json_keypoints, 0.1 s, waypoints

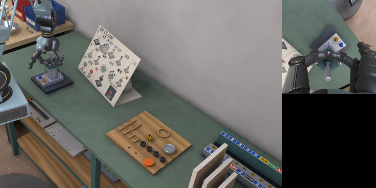R 402 279 147, 0 0 -100, -82 57 0, 7, tips 0 -17 158, 30 97 176, 0 14 160, -30 95 176. Camera -98 -1224 1187, 48 63 -61, 84 -54 10
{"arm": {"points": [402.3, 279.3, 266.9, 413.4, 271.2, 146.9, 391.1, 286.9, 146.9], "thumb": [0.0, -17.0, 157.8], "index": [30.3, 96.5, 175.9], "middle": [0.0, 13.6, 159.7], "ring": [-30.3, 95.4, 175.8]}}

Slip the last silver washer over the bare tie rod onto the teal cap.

{"arm": {"points": [402.4, 279.2, 262.3, 410.5, 273.2, 142.3, 394.1, 284.7, 142.3], "thumb": [0.0, -10.2, 154.1], "index": [30.3, 96.2, 176.0], "middle": [0.0, 3.3, 154.4], "ring": [-30.3, 95.0, 175.9]}}
